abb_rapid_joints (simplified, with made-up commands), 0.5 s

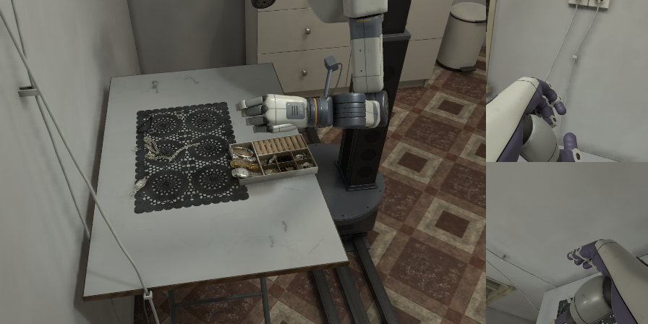R joints 27 28 -20 128 -126 55 -90, 507 -26 382, 4 99 -11, 99 -6 -13, 96, tips 15 -12 123, 21 106 124, 4 106 125, -13 107 122, -28 104 102. L joints -7 18 65 113 89 -67 -3, 406 516 285, 74 -53 -41, -67 -53 -53, 15, tips 17 -26 106, 17 -69 108, 6 -43 75, -10 -40 66, -22 -39 59. Torso joints 666. Base. Camera 499 1326 858, -8 -74 -66, -99 13 -2
T_ROB_R: MoveAbsJ [26.9,27.8,-19.5,128.0,-126.4,55.3,-89.7], v10, fine, tool0;
T_ROB_R: g_MoveTo 96.0;
T_ROB_R: Set_thumb [14.9,-12.0,123.1];
T_ROB_R: Set_index [21.1,105.6,124.2];
T_ROB_R: Set_middle [3.9,106.3,125.3];
T_ROB_R: Set_ring [-12.5,106.7,121.6];
T_ROB_R: Set_little [-28.1,104.4,102.2];
T_ROB_L: MoveAbsJ [-6.6,17.9,64.6,112.9,88.7,-67.3,-3.0], v10, fine, tool0;
T_ROB_L: g_MoveTo 15.5;
T_ROB_L: Set_thumb [16.7,-25.6,106.2];
T_ROB_L: Set_index [17.2,-68.8,107.7];
T_ROB_L: Set_middle [6.2,-43.5,74.5];
T_ROB_L: Set_ring [-10.2,-40.2,66.2];
T_ROB_L: Set_little [-21.7,-38.6,59.5];
Set_torso [666.4];
Set_base [0.0,0.0,0.0];

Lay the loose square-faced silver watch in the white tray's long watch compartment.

T_ROB_R: MoveAbsJ [26.9,27.8,-19.5,128.0,-126.4,55.2,-89.8], v10, fine, tool0;
T_ROB_L: MoveAbsJ [-2.6,19.3,53.2,105.5,84.3,-65.0,-27.2], v200, fine, tool0;
T_ROB_L: g_MoveTo 16.1;
T_ROB_L: Set_thumb [16.7,-25.1,106.3];
T_ROB_L: Set_index [17.0,-69.4,107.9];
T_ROB_L: Set_middle [6.2,-43.5,75.0];
T_ROB_L: Set_ring [-10.8,-40.4,66.1];
T_ROB_L: Set_little [-21.4,-38.5,59.5];
